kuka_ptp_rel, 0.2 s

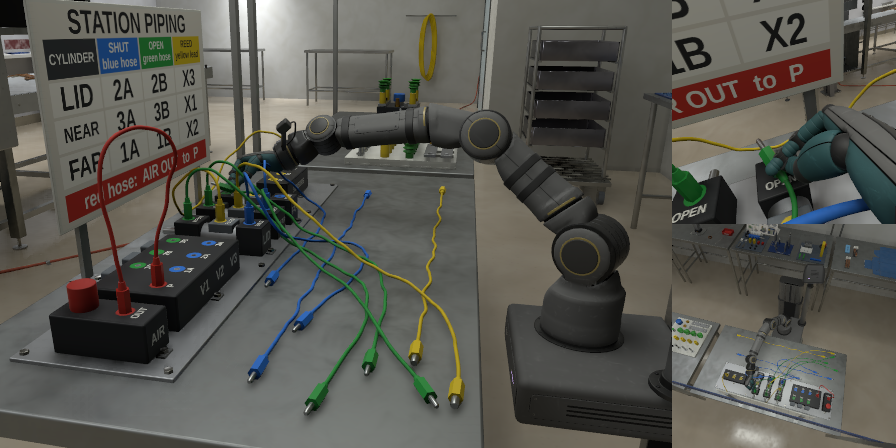R joints 29 43 27 59 25 26 19, 730 -49 62, 46 69 -56, 83 -56 -1, 0, tips 8 49 97, 18 26 95, 5 39 53. Torso joints 349. Base. Camera 293 1011 357, 19 -93 -31, -98 -20 0

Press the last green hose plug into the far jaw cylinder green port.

PTP_REL {A1 0.24, A2 0.22, A3 0.37, A4 0.14, A5 0.37, A6 -0.20, A7 -0.20}
SET_index({index_x 0.0, index_y -1.6, index_z -0.4})
